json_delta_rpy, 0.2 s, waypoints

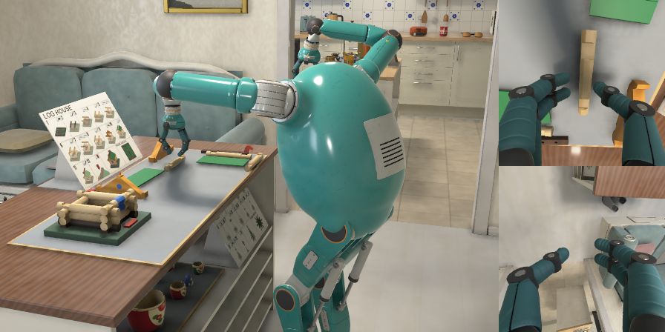R 402 -394 286, 28 -11 -95, 83 52 19, 34, tips 0 -26 145, 12 25 147, -12 25 147. L 587 167 69, 0 -1 -100, 90 43 0, 30, tips 0 24 145, 12 -23 147, -12 -23 147. Base. Camera -1025 1526 669, 64 -71 -30, -74 -67 -1

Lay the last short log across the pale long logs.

{"right": {"position": {"x": -0.2, "y": 0.2, "z": 0.3}, "thumb": {"thumb_x": 0.0, "thumb_y": -0.6, "thumb_z": 0.2}, "index": {"index_x": 0.0, "index_y": 0.3, "index_z": 0.0}, "middle": {"middle_x": 0.0, "middle_y": 0.3, "middle_z": 0.1}}, "left": {"position": {"x": 4.2, "y": -6.5, "z": -6.6}, "rotation": {"roll": -0.1, "pitch": -0.4, "yaw": 0.0}, "grip": 0.23, "thumb": {"thumb_x": 0.0, "thumb_y": -0.6, "thumb_z": 0.0}, "index": {"index_x": 0.0, "index_y": 0.3, "index_z": -0.1}, "middle": {"middle_x": 0.0, "middle_y": 0.5, "middle_z": -0.1}}, "base": {"forward": -0.3, "left": 0.5, "turn_left": 0.0}}
